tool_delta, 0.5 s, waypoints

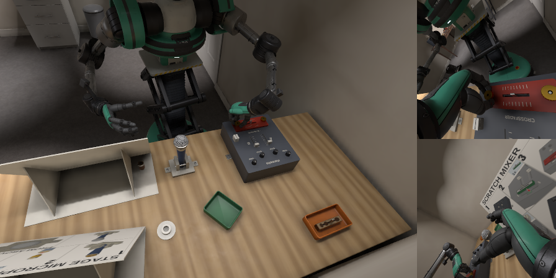R -208 531 554, 99 -16 3, 3 0 -100, 96, tips 15 -12 123, 21 106 124, 4 106 125, -13 107 122, -28 104 102. L 176 642 652, -1 100 -1, 71 0 -71, 18, tips 16 -30 124, 24 -64 125, 6 -63 125, -10 -43 56, -22 -42 51. Base. Camera 744, 6 76 65, 100 -8 0

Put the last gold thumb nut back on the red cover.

R500500501 L501500501500501508515t500507500i500493500m500491500r500500502l500501501 B500500500
